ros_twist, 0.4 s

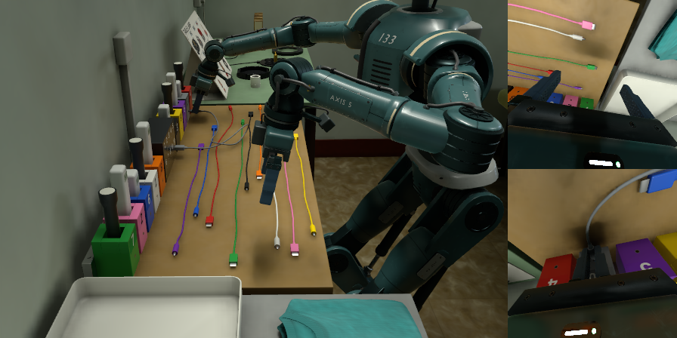R 560 -526 38, 34 -4 -94, 12 99 0, 11. L 428 328 180, 21 -3 -98, 14 99 0, 110. Base. Camera 541 1215 638, -9 -90 -43, -99 11 -2

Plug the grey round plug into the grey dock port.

right_twist: {linear: {x: 0.013, y: -0.001, z: -0.001}, angular: {x: 0.00, y: 0.00, z: 0.00}}
right_gripper: {position: 0.000}
left_twist: {linear: {x: 0.000, y: 0.000, z: 0.000}, angular: {x: 0.00, y: 0.00, z: 0.00}}
left_gripper: {position: 0.110}
cmd_vel: {linear: {x: -0.001, y: 0.000}, angular: {z: -0.002}}
